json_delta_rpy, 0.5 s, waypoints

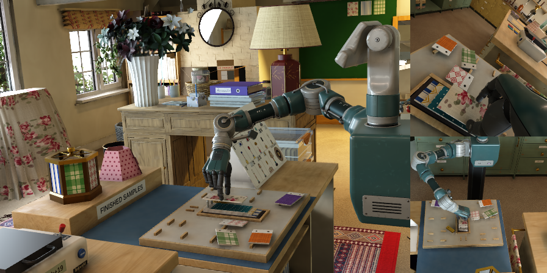R 529 -149 87, -7 2 -100, -2 100 2, 25, tips 15 17 124, 15 70 125, 6 45 63, -10 42 56, -22 41 51. Camera -43 1227 597, 40 -89 -21, -91 -40 -6

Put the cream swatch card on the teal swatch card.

{"arm": {"position": {"x": 0.4, "y": 0.1, "z": -12.1}, "grip": 0.10, "thumb": {"thumb_x": 0.9, "thumb_y": 15.8, "thumb_z": -3.0}, "index": {"index_x": 2.4, "index_y": -16.7, "index_z": -4.5}, "middle": {"middle_x": 0.0, "middle_y": -0.4, "middle_z": 0.0}, "ring": {"ring_x": -0.5, "ring_y": -0.5, "ring_z": 0.7}, "little": {"little_x": 0.4, "little_y": 0.0, "little_z": -0.1}}}
